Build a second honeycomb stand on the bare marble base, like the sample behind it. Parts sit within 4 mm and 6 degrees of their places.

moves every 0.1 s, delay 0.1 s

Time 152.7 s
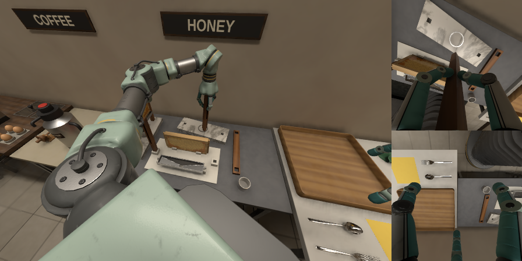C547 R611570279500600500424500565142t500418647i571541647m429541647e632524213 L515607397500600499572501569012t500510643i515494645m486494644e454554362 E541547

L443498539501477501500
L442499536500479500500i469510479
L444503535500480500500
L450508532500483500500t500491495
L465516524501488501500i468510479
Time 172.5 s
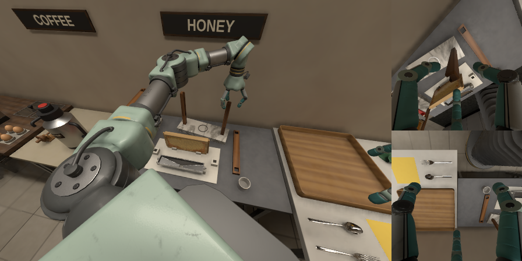C547 R611570279500600500424500565142t500418647i571541647m429541647e632524213 L546600393502600498593498463072t500544647i538478646m462478647e482546360 E541547

L511487431501521501500
L512511424500523501500
L511529426500522501500
L510543430499521500500
L510550435500520500500
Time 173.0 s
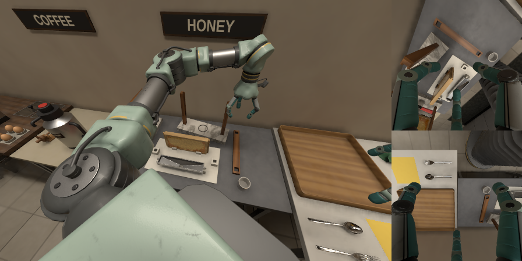C547 R611570279500600500424500565142t500418647i571541647m429541647e632524213 L551595365501600500578499437072t500544647i538478646m462478647e481544361 E541547

L509554437500519500500
L510555438500519500500
L510555437500519500500e524541492
L510555438500519500500e527542489
L509555438500519500500e531542485
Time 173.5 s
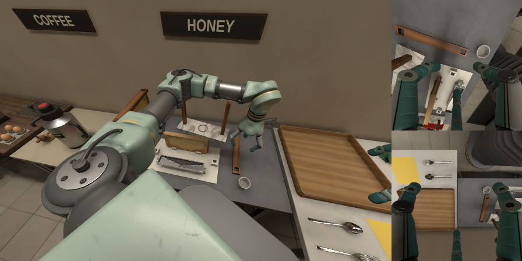C547 R611570279500600500424500565142t500418647i571541647m429541647e632524213 L556618339500600500557500418072t500544647i538478646m462478647e487558360 E541547

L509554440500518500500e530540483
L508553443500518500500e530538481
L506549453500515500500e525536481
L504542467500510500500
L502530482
